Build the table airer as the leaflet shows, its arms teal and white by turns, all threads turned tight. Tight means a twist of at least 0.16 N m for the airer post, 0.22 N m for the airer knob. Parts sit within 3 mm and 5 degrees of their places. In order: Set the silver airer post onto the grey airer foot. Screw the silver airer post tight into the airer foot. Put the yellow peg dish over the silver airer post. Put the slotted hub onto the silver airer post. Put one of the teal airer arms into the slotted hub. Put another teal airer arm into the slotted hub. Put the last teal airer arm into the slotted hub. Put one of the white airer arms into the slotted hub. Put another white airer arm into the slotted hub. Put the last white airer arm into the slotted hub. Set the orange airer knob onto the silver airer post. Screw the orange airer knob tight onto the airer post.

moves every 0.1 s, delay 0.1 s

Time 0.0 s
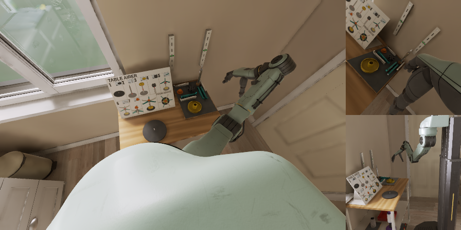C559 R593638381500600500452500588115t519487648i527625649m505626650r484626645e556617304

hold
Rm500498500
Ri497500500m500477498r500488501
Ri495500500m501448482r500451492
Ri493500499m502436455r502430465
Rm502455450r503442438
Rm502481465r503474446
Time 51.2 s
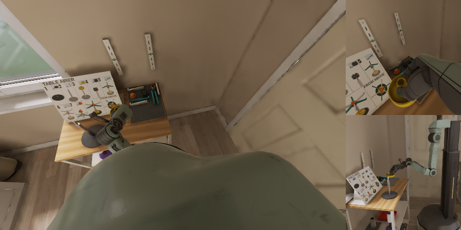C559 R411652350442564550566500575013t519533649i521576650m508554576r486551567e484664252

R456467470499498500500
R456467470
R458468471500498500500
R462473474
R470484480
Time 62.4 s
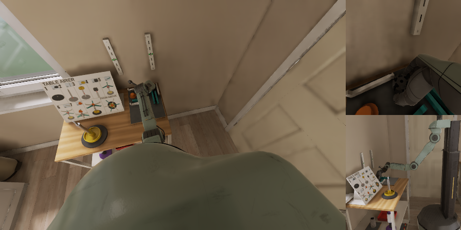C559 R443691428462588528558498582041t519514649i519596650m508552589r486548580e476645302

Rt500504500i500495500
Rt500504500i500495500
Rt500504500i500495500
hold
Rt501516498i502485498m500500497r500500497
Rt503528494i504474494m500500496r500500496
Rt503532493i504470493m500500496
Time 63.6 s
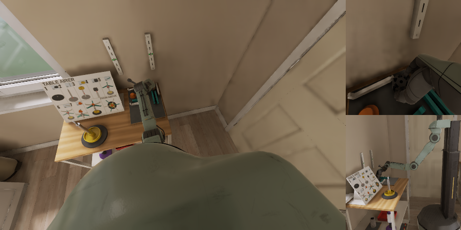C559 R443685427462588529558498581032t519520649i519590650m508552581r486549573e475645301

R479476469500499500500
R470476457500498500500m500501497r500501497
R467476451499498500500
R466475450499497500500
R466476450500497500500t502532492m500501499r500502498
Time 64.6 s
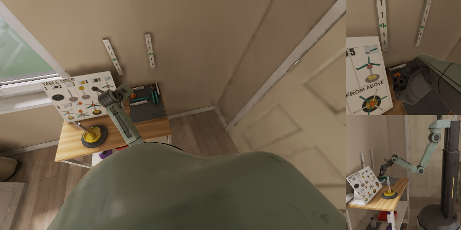C559 R410657379460588526552498586033t519521649i519590650m508554575r486552567e465655278

R466476450499496500500
R466475450499496500500
R466475449499497500500
R465475449499497500500
R466475451
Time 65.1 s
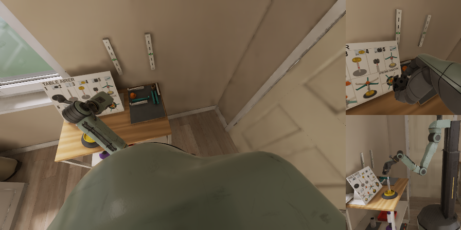C559 R392643351459588524547498588033t519521649i519590650m508554575r486552567e454653271

R469478455499498500500
R476487466
R483496477
R492500488
R497500496500499500500
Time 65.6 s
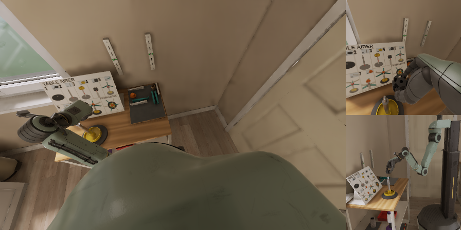C559 R379636332458588523545498589033t519521649i519590650m508554575r486552567e446651266

hold
hold
R489501496
R478501492
R474501491501500500500
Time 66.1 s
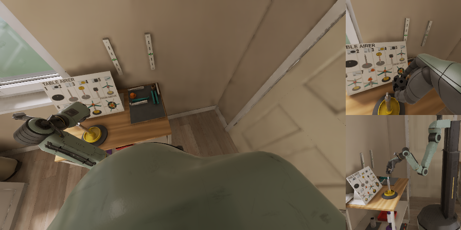C559 R375636331458588523545498589032t519521649i519590650m508554575r486552567e443649265

R477501492501500501500
R486503494
R494504497
R498506499
R500507500
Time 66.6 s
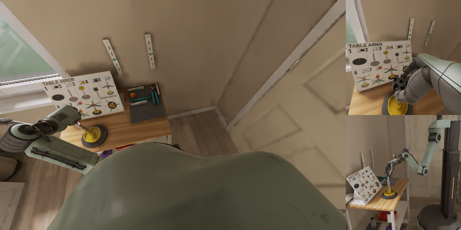C559 R367638328458588523545498589032t519521649i519590650m508554575r486552567e441648263

hold
hold
R500500500
Rt501532492i505467491
R500501500
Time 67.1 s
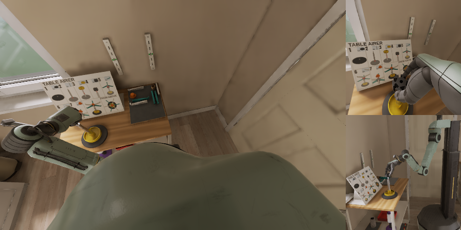C559 R366640328458588523545498589032t519521649i519590650m508554575r486552567e442649263

R500504500
R501508500
R501511500
R500513500
R500513500
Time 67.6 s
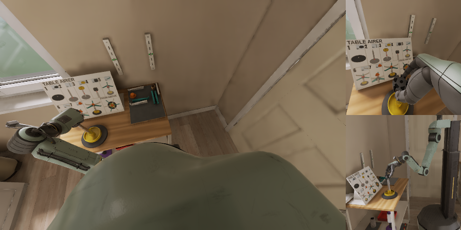C559 R367645328458588523545498589032t518521649i519590650m508554575r486552567e444650262

R500511500
R500506500
hold
R500500500
hold
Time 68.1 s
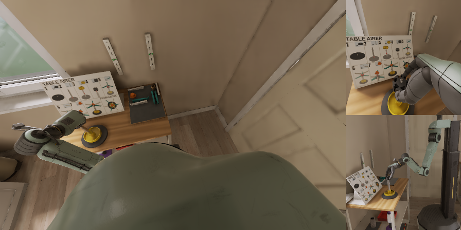C559 R367648328458588523545498589032t518521649i519590650m508554575r486552567e446651262

Rt502524495i504475494
Rt500508499i501491499
Rt500499500i500501500
hold
Ri500501500
Rt500499500
Rt500498500i500502500
Rt500494500i500506500m500499504r500498504
Rt501492500i500509500m500498508r500497507
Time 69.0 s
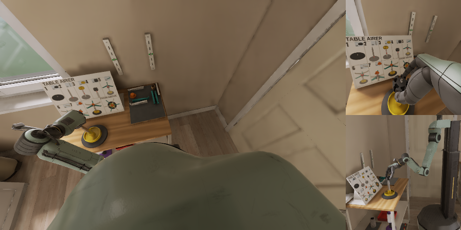C559 R367648328458588523545498589038t518517649i519594650m508554575r486552567e446651262

Rt502495500i501506500m500498509r500497508
Rm500499508r500499507
Rm500500506r500499505
R501499500r500500504
R503492499m500501502
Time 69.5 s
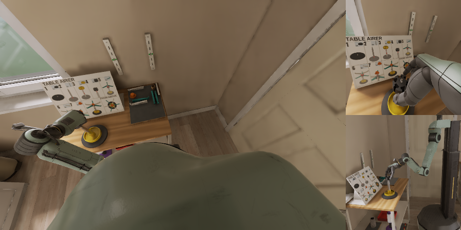C559 R367648328458588523545498589046t520511649i520601650m508552588r486548578e446651262

R506485499
R510483500m500500501
R513484503
R516486505
R516488506
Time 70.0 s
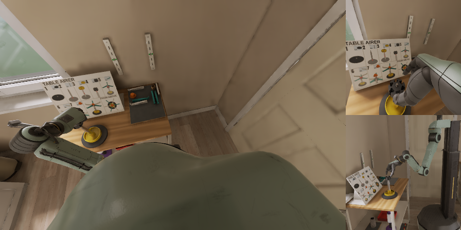C559 R372640328457587523545498590047t520511649i520601650m508552590r486549580e445651263

R510493504
R503497501
hold
hold
R508502508500501500500t500502500i500498500
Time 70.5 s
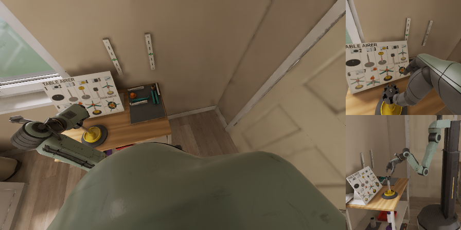C559 R375637330458588523545498590047t520511649i520601650m508552590r486549580e446651264

R517505517500503500500t500506500i500495500
R528510525500506500500t500509500i500492500
R536515532500508500500t500511500i500490500
R542519536500511501500t500511500i500489500
R544520537500513501500t499510500i500489500
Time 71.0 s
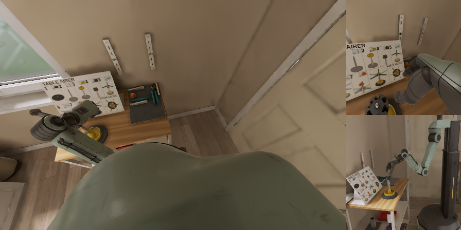C559 R389643342460587527553498585031t520521649i520591650m508552590r486549580e455654268

R544520537500514500500t500509500i501489500
R544520537500516500500t500509500
R543520538500517501500t500508500i500495500
R543520538500517501500t500503500i500496500
R544520537500517500500t500501499
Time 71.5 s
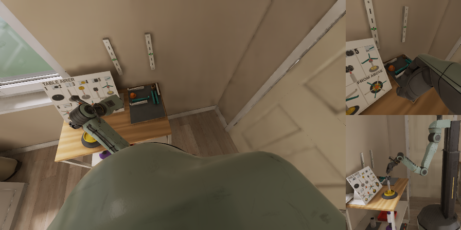C559 R414654363467587537575501566011t519535649i520578650m508552590r486549580e464656273

R544519537500518500500t501511497i502488497m500500498r500500498
R543519537500518500500t500499500i500499500m499500500r500499500
R543520538500517501500t500506499i501493498m500500499r500500499
R543519538501516501500t499496501i499506501m500500501r500500501
R543519538501516500500t500498501
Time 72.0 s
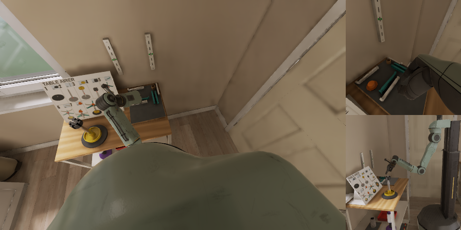C559 R439665385479587545592503538002t520540647i522570649m508552589r486548579e469655281

R543520538500515500500
R543519538500513500500
R541518537501511500500
R537517533501509500500
R525517524501506500500
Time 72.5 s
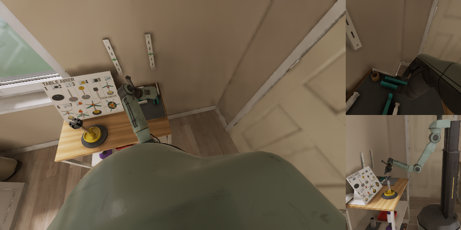C559 R463676405490587549599503515008t520537649i521576650m508552590r486548580e473650294

R511517513500503500500
R503510505500501500500
hold
R499500500
hold
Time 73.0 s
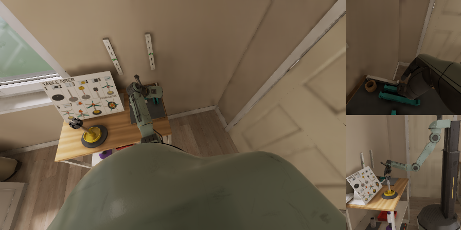C559 R469682410492587549599504511008t520537649i521576650m508552590r486548580e474648296

R499501501
R499510503
R498519504
R498523505
R499521505
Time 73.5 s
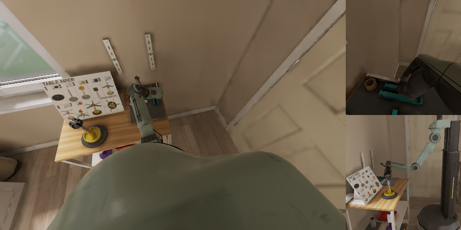C559 R468688412492587549599503511008t520537649i521576650m508552590r486548580e473648297

R500512502
R500503500
hold
hold
Rt500502500
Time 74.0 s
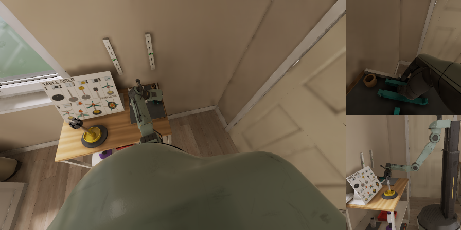C559 R468692413492587549599504511008t520537649i521576650m508552590r486548580e473648297

Rt500505500i500497501
Rt500505500
Rt500505500i501495500
Rt500504500i501494500
Rt500504500i501494500
Rt500506498i501493498
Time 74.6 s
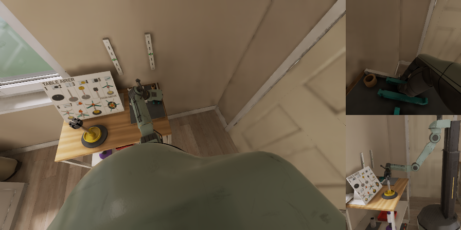C559 R468692413492587549599504511000t520543649i522571651m508552590r486548580e473648297

Rt502521492i504479491m500500497r500500497
Rt504535483i506466482m500500496r500500496
Rt505539481i507463480
R500498500i506462479m500500496r500500497
R500489500m500500496r500500497
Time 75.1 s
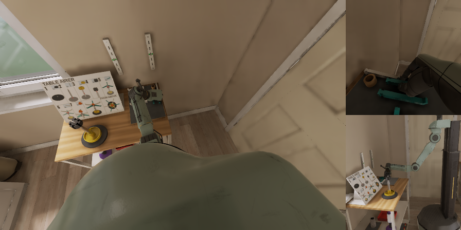C559 R468692413492587549599504511000t519545648i522569650m508552585r486549575e473648297

R499480499m500500496r500500497
R493476495500497500500t507538481m500500496r500501497
R485476490500492500500m500500496r500501497
R473478482500483500500
R463479475500476500500m500501497r500501497
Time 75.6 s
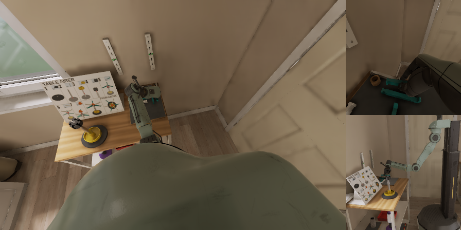C559 R461680408485587547597504524000t519545648i522569650m508553579r486550570e473650292

R460480473500471500500
R460480474500467500500
R462482476500466500500m500501499r500502499
R464483477500466500500
R466483479500466501500
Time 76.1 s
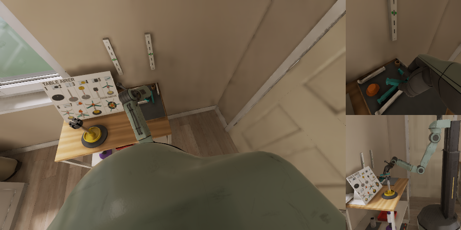C559 R438669393462587531566503575000t519545648i522569650m508554576r486552568e476657280

R467484480500466501500
R468485481500466500500
R468485482500466500500
R468485482499466501500
R467485482499466501500
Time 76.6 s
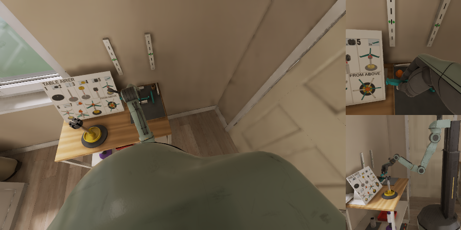C559 R419660381451587501508503600000t519545648i522569650m508554576r486552568e478656282

R467485483500466501500t508538481
R467484483500466501500
R466484482499466500500
R465484481499466500500
R464484481499466501500
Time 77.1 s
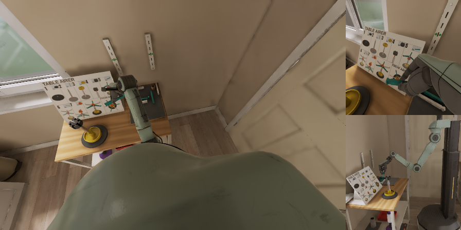C559 R401652370461588472446503584000t519545648i522569650m508554576r486552568e472648295

R463483480499467501500
R460482478499467500500
R457481476500466500500
R454479473500467501500
R453479472499469501500
